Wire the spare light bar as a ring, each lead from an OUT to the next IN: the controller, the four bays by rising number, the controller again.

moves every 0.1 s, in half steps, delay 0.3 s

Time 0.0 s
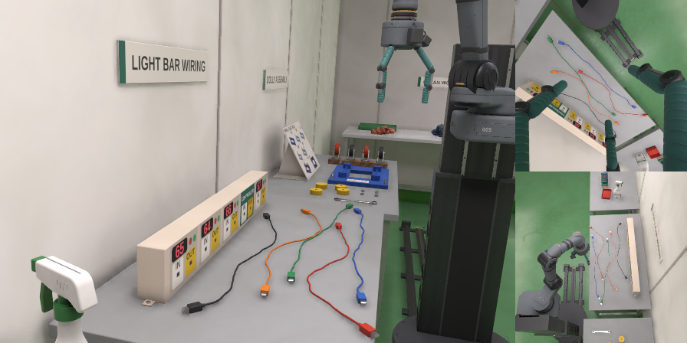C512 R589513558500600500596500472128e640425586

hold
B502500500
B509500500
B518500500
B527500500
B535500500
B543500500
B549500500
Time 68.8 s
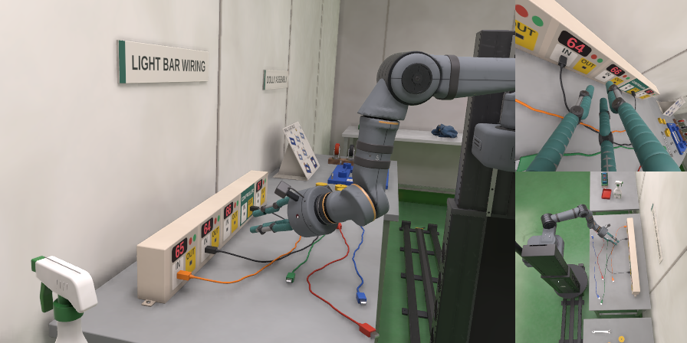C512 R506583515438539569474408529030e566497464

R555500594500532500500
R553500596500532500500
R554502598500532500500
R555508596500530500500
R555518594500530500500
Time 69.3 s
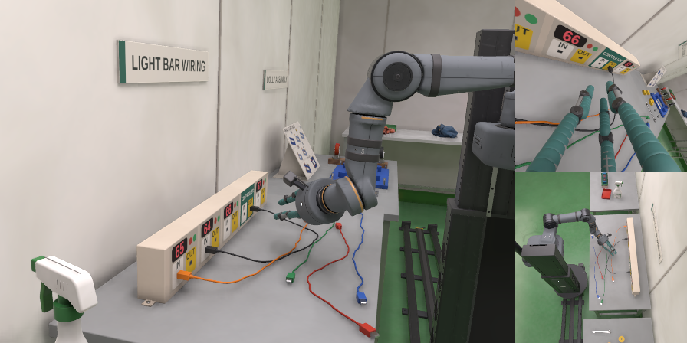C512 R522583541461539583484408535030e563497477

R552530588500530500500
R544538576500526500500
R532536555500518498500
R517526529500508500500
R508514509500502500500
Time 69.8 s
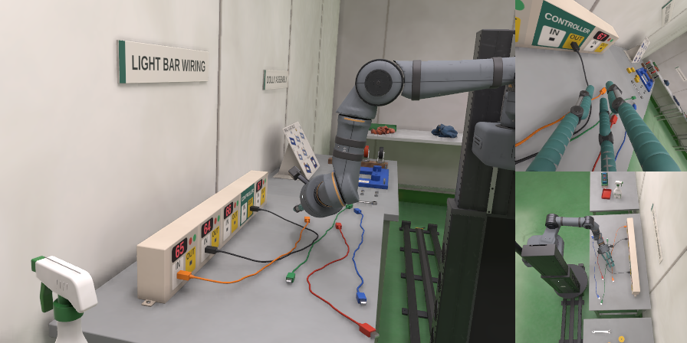C512 R537587567486539591495408539030e561501494

R502504502
hold
hold
hold
R501502520500506500500
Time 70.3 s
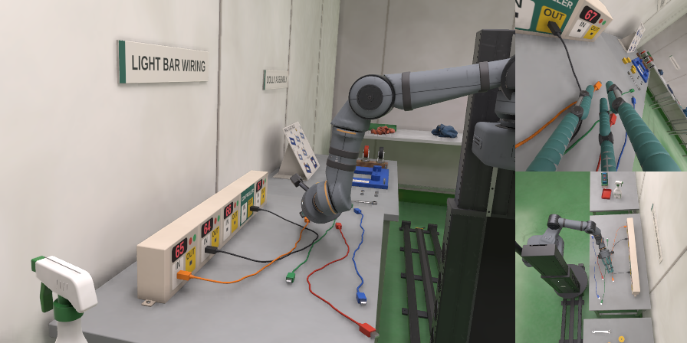C512 R541593574494539592498408539030e561507500

R501504540500510500500e487510531
R501508555500512500500
R499512555500512500500
R501518540500508500500
R500526524498504500500
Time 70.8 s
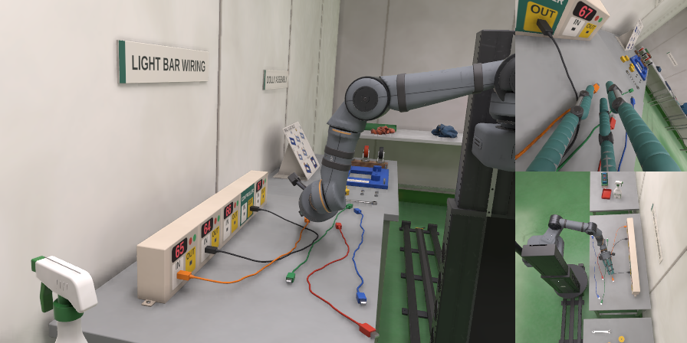C512 R542593580499539592499408539030e560508503

R500526512
R501524504
R500518500
R500510498500498500480
R500506498
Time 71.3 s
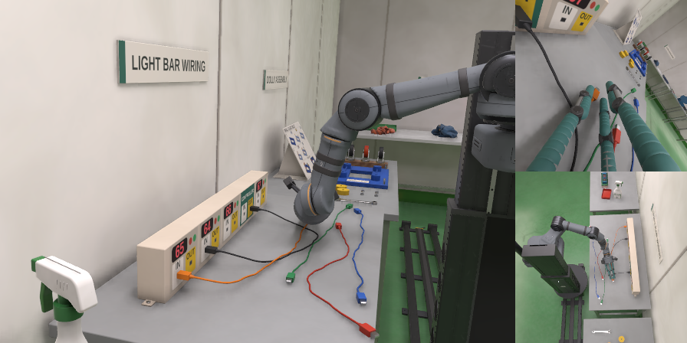C512 R542599589504539592502408539030e558515510

R500506500500500500500
hold
hold
R500500500
hold
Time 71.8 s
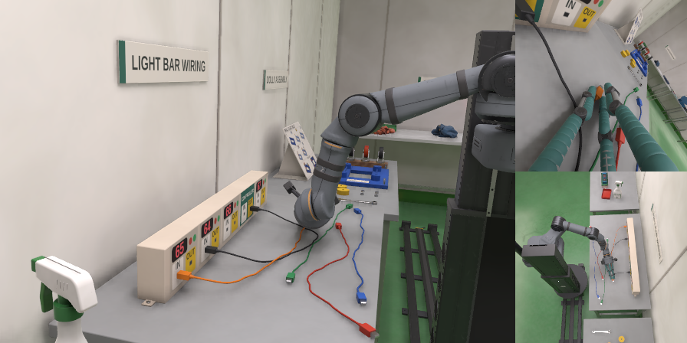C512 R542601588504539592501408539020e558518510

hold
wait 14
R500482500
R500460498
R494438489500496500500
R488428480500490500500
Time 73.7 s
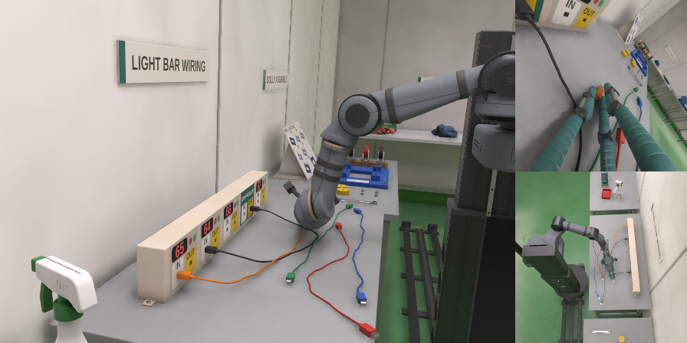C512 R542601588504539592501408539020e558518510

R477442461502480500500
R468468445502472500500
R460488436502468500500
R458496432502466500500
R458500432502464500500e509492468
